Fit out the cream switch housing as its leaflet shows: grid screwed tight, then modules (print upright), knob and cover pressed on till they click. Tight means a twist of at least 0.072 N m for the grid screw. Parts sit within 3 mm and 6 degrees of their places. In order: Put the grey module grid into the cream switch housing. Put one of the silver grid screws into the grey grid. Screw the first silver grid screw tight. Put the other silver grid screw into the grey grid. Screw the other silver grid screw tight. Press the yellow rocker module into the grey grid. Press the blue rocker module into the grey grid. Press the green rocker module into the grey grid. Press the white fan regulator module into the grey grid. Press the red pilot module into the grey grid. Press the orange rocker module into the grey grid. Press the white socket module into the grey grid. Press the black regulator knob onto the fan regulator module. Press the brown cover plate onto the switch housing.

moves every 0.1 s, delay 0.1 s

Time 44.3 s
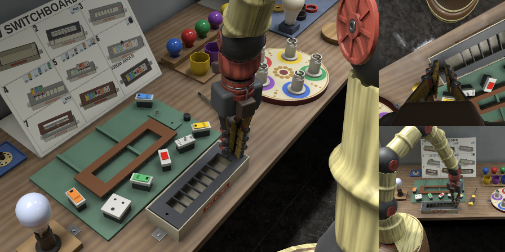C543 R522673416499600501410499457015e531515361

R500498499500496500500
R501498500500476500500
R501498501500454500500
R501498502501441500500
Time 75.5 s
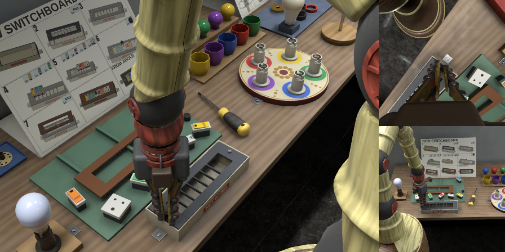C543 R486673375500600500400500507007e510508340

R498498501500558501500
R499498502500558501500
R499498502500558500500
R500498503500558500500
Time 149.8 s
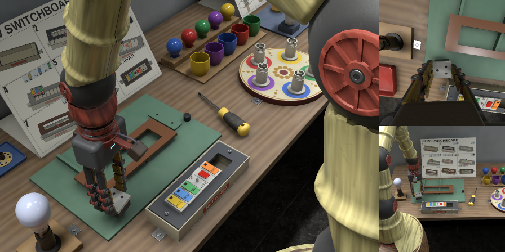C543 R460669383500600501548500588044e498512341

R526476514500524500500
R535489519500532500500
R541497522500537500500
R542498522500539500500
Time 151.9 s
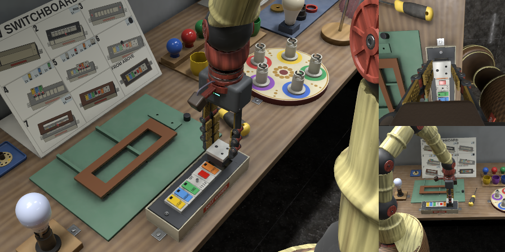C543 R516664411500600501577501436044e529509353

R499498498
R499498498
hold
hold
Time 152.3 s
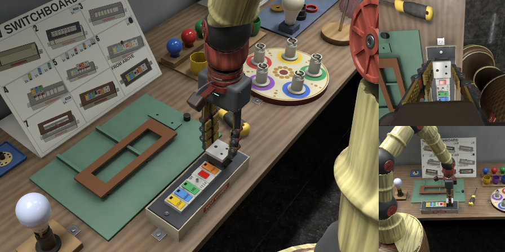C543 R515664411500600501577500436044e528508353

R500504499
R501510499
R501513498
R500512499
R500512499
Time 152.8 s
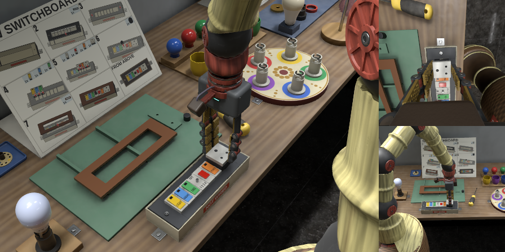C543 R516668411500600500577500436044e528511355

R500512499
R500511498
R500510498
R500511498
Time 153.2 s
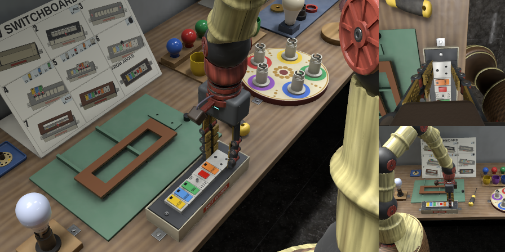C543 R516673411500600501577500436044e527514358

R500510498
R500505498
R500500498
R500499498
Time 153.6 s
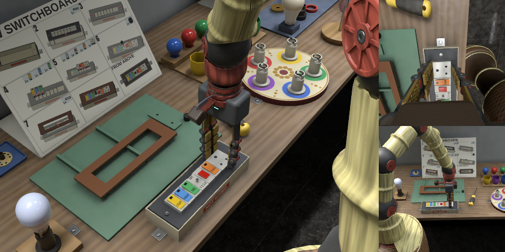C543 R516673411500600501577500436044e527514358

hold
hold
R500498498
hold
hold
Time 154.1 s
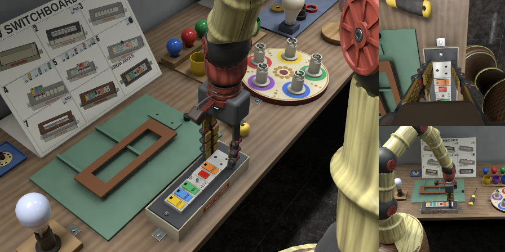C543 R516673411500600501577500436044e527514358

hold
R500498498500500500513
hold
hold
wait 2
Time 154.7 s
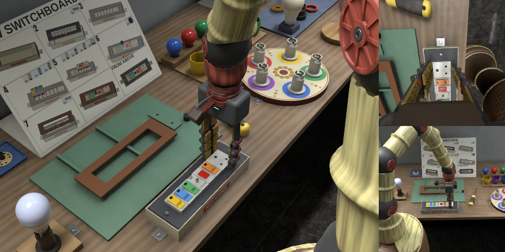C543 R516673411500600500577500436047e527513358

hold
hold
hold
R500486499
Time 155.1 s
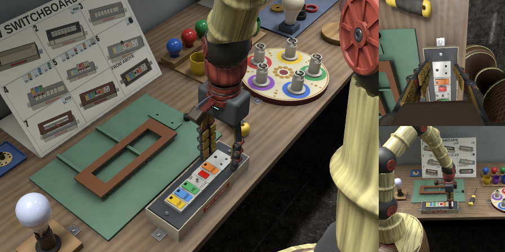C543 R516673411500600500577500436057e527513358

R500474501
R497464507501501500500
R493465515500504500473
R486476530500507500500
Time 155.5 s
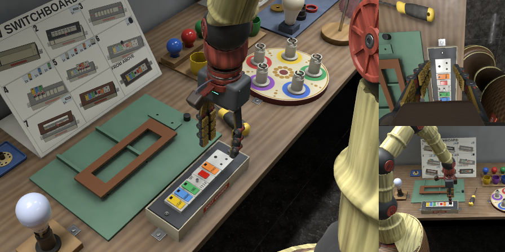C543 R515662413500600501576501435057e528509353

R480489543500510500500
R477498550499512500500
R477498552500512500500
R478498552501512501500
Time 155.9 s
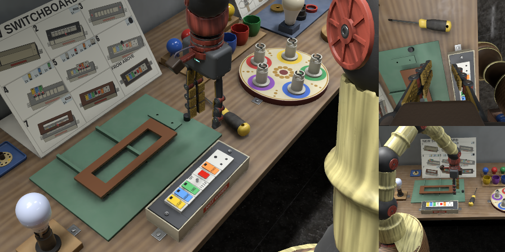C543 R507658431500600500566500425046e525512359

R478499549502512501500
R481506541501510501500
R485515532501508500500
R491524518501505500500
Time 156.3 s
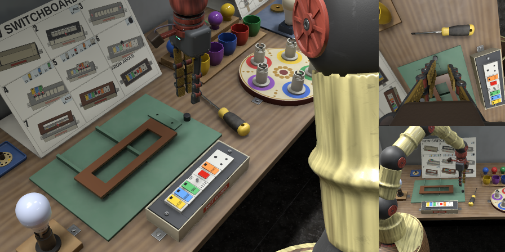C543 R499660451500600500553500415030e521522371

R496528507
R500527500
R501522499
R501513498
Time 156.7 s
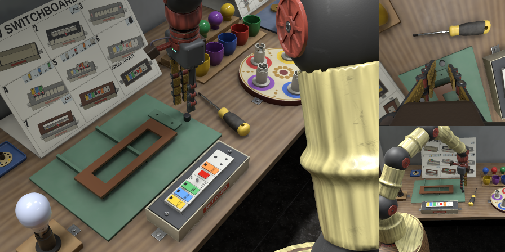C543 R497671454500600500551500414030e518531378

R500504498
hold
R500498498
hold
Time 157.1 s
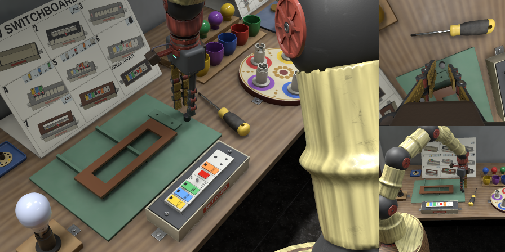C543 R497674454500600500551501414030e518533379

hold
R500503499
R500508499
R500511498
R500509499501501500480
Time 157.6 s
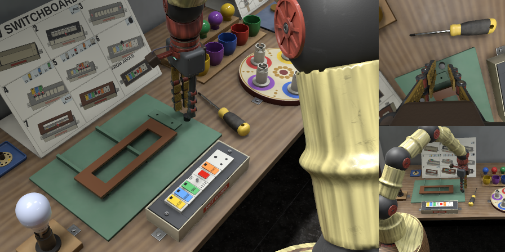C543 R497676454500600500551500414030e518535380

R500506499
R500503499500500500500
hold
hold
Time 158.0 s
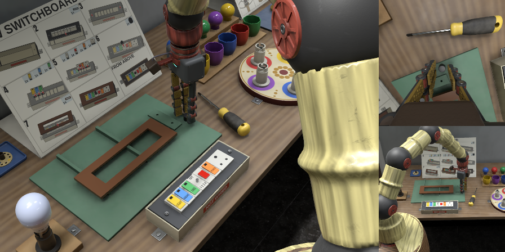C543 R497680454500600501550501414030e518537381

hold
hold
hold
hold
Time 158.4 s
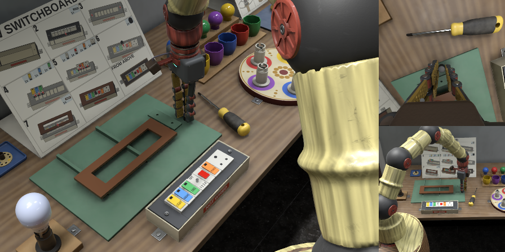C543 R497680454500600500550500414017e518537381

hold
hold
R501498498500500500492
hold
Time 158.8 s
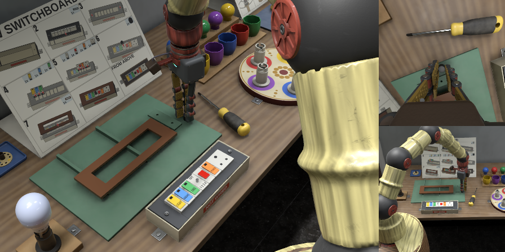C543 R497680454500600500550500414016e518537381

R500498499
hold
hold
hold
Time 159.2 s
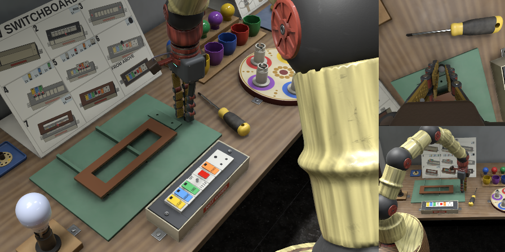C543 R497680454500600500550500414016e518537381

hold
hold
hold
R501498498
hold
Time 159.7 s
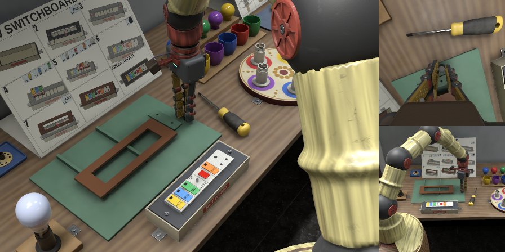C543 R497680454500600500550500414015e518537381

hold
hold
R500487498
R500476495
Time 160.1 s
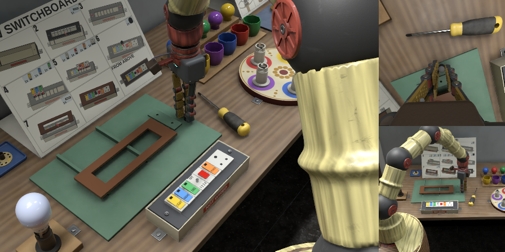C543 R498680454500600500550500414015e518537381

R501469487
R503472474
R504479462500500500500
R504486453
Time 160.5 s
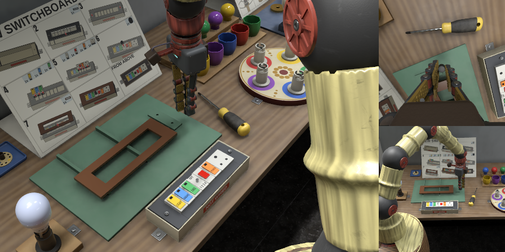C543 R498669447500600501550501414015e519528375

R505492447
R505493447
R505493447
R506493447
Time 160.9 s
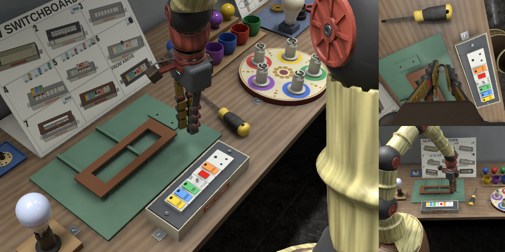C543 R500666426500600501550501414015e520517363

R506493446
R505493447
R505493453
R504495461
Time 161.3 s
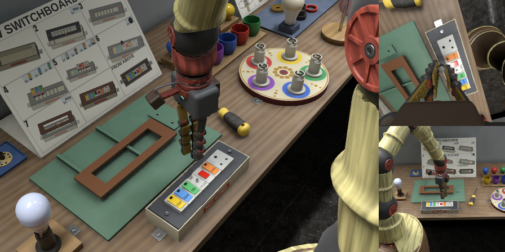C543 R501663405500600501550501414015e521508350

R503500472
R501505484
R501504493
hold
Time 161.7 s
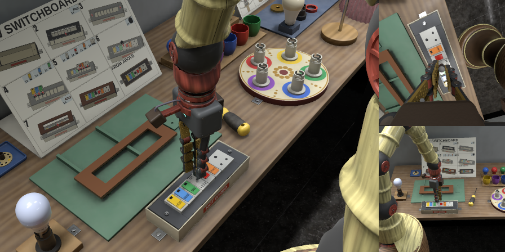C543 R502664395500600501550501414015e522505344

hold
hold
R501505499
R500511499
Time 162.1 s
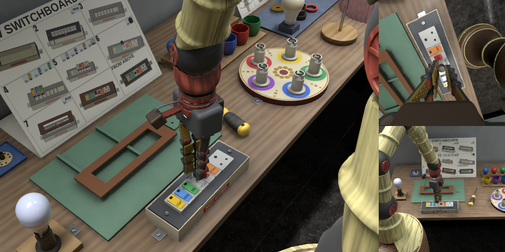C543 R502664395500600500550501414015e522505344

R500514499
R500512500
R501512499
R501511499
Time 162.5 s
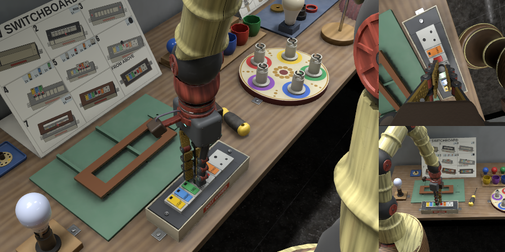C543 R502670395500600500550500414015e520508348

R501512498
R501511499
R501505499
R501499499
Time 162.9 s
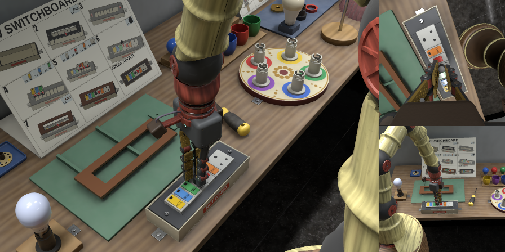C543 R502670395500600501550501414015e520509349

R501498498
hold
hold
hold
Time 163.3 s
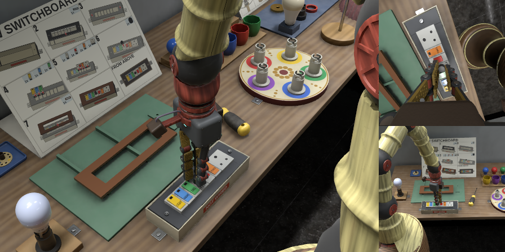C543 R502670395500600501550501414015e520508348

R501498499500500500515
hold
hold
hold
hold
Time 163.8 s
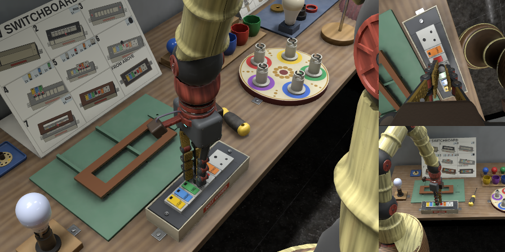C543 R502670395500600501550501414019e521508348

R500498499
hold
hold
hold
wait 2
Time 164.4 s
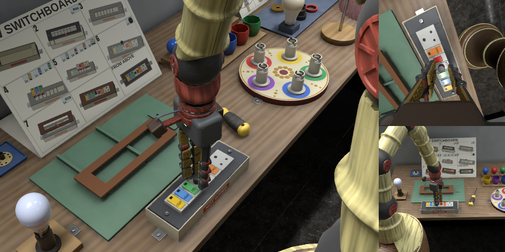C543 R502669395500600501550501414031e521508348

R500499500
hold
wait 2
R499490500
R495482502500498500540
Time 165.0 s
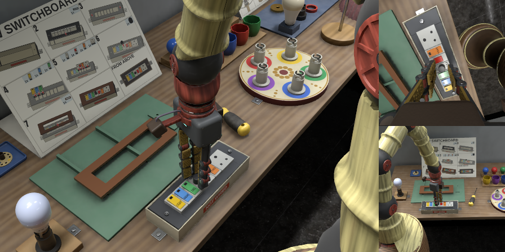C543 R502669395500600500550500414031e520508348

R485483509501496500540
R475490515500493500540
R464496522500491500540
R459498526500490500540
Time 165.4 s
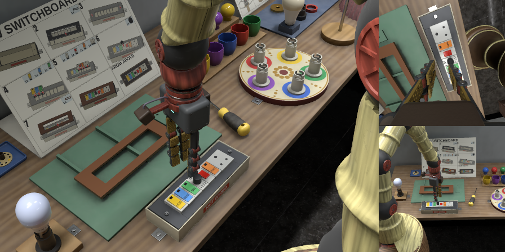C543 R495664400500600501556501417036e519507346

R457499527500489500540
R457498527500488501540
R457498526500489501540
R459500525501490501535
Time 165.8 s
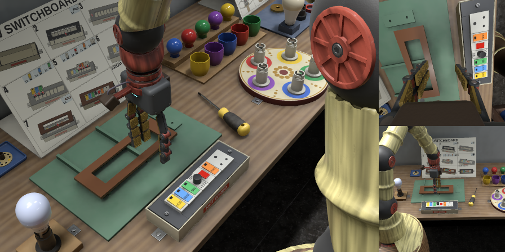C543 R477664412500600500569500428070e510512353

R467507520501491501500
R476515515501493501500
R488519507
R496518503
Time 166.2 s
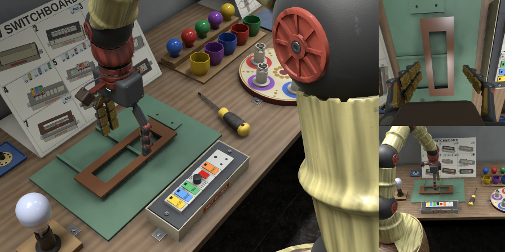C543 R464669420500600501577500436101e502520359

R500511500
hold
hold
hold
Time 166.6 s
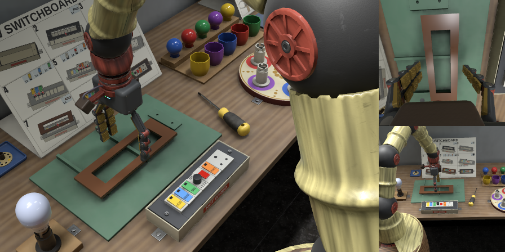C543 R463673421500600501577501436101e500524361

R501503499
R501508499
R501511499
R501510499500499500477
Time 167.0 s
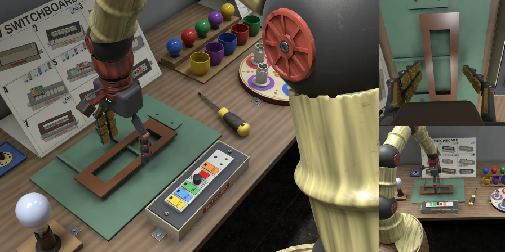C543 R463675421500600501577501436101e499525362

R501506499
R500502499500500501500
hold
R501499499
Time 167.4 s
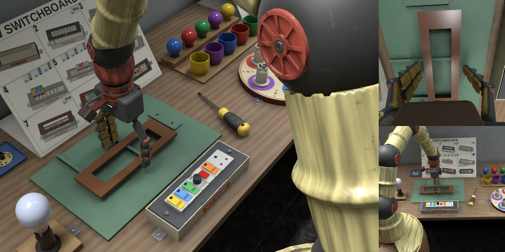C543 R463678421499600501577501436100e499527363

hold
hold
hold
hold
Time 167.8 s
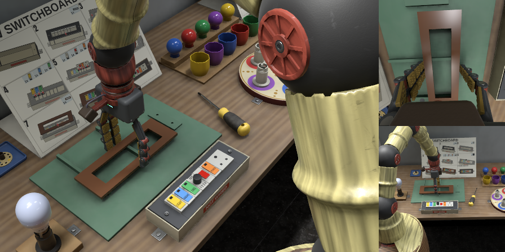C543 R464678421499600501577501436086e499527363

R501488499
R504478497500500500490
R514473492
R525476485
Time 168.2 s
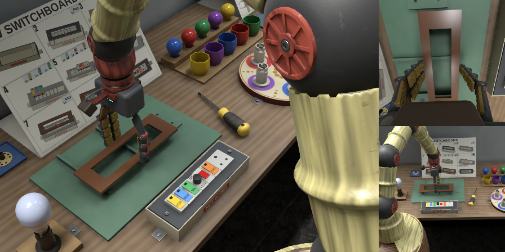C543 R465673420499600501577501436085e500524362

R536482480
R543489476
R546494473
R545493474
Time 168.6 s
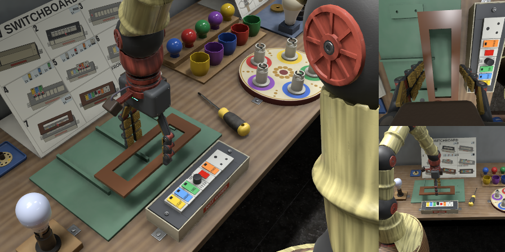C543 R480667411498600501577502436085e509515355

R545493474
R544493475
R537494479
R528497484500500498500
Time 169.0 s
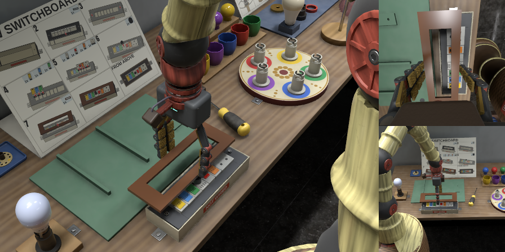C543 R498665401498600501577502436085e519508348

R517504490
R508510495
R502508498
hold
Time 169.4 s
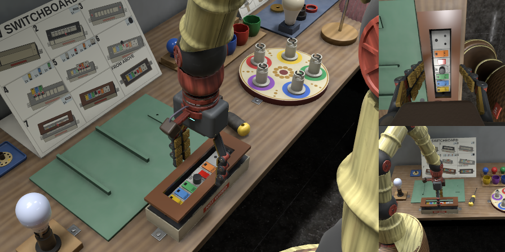C543 R504668397500600501577501436085e522507347

hold
hold
hold
R501504499500500501500
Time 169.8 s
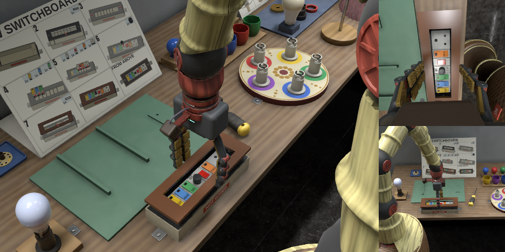C543 R504668397500600501577501436085e522508348

R501509499
R501511499500500501500
R500509500
R501508499
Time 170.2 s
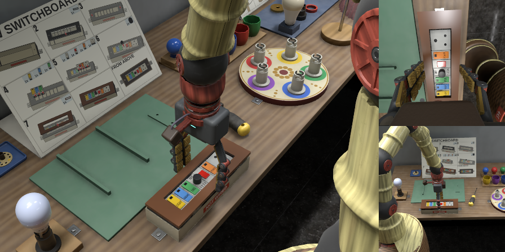C543 R504672397499600501577501436085e521510350

R501508498
R501509499
R501513499
hold
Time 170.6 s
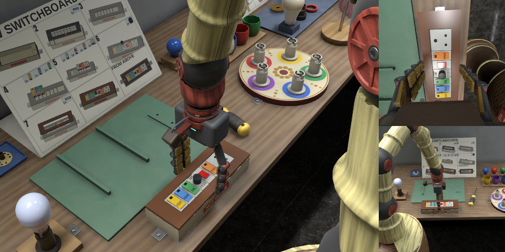C543 R504673397499600501577501436085e521511352

hold
R501505499
R501499499
R502498499
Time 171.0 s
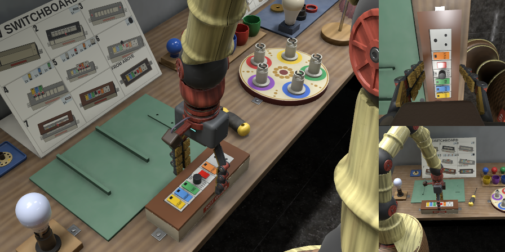C543 R504673397499600501577501436085e521512352

hold
hold
R501498498
hold
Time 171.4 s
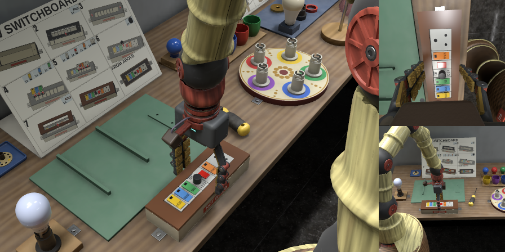C543 R504673397499600501577501436085e521511351

hold
hold
R500498499
hold
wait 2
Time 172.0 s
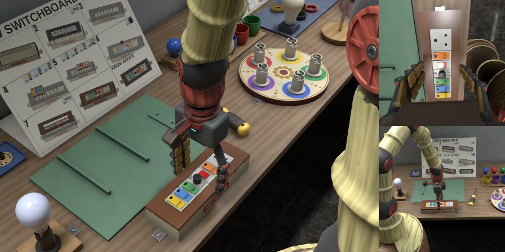C543 R504673397499600501577501436085e521511351

R501498499500500500515
hold
hold
hold
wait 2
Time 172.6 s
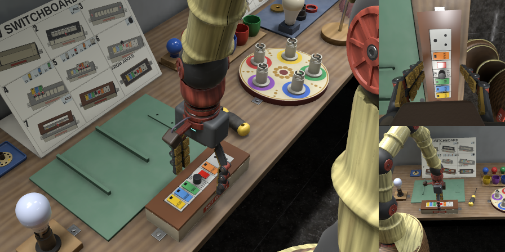C543 R504673397499600501577501436093e521511351

hold
hold
hold
hold
R500489499
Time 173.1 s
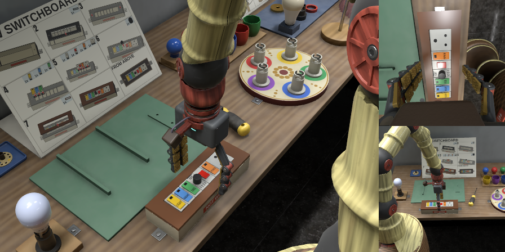C543 R504673397499600501577501436100e521511351

R501478499500500500510
R501465499
R501457499
R500454499
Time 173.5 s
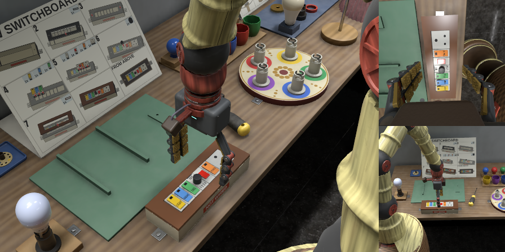C543 R504663397499600501577502436100e523506346

R500457499
R500466499
R500475500
R500487500
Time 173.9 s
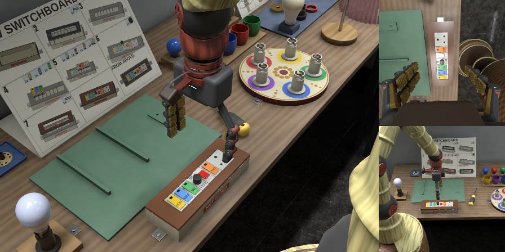C543 R504648397499600501577502436110e527497335

R500494500
hold
hold
hold
